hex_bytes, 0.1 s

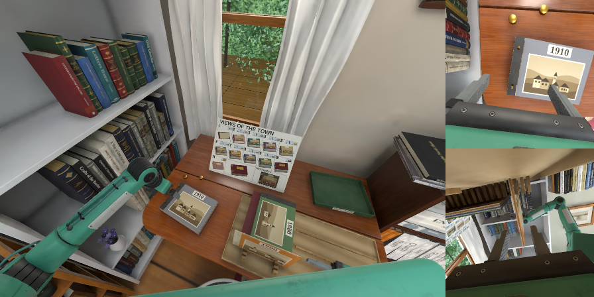R 305 674 105, -92 -1 38, -38 0 -92, 40. L -233 653 385, 13 97 22, 87 0 -49, 110. Base. Head -6 45. Camera 774, 1 71 70, 100 -2 0

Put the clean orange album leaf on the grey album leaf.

80E7FD88E7E27F87E9A2A800800800800800800000800800800800800
